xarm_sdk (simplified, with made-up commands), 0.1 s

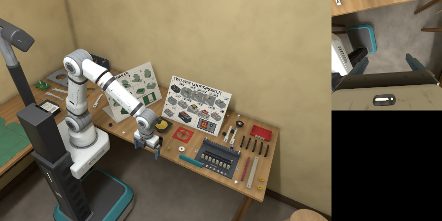R 78 -439 1070, 0 0 -100, 0 -100 0, 110. Base. Camera -514 -850 2012, 64 35 -68, 52 -85 5
arm.set_servo_cartesian([77.8, -438.8, 1070.3, 180.0, 0.0, 0.0])
arm.set_gripper_position(850)
base.move(0.0, 0.0, 0.0)

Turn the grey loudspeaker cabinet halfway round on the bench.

arm.set_servo_cartesian([77.7, -438.9, 1075.2, 180.0, 0.0, 0.0])
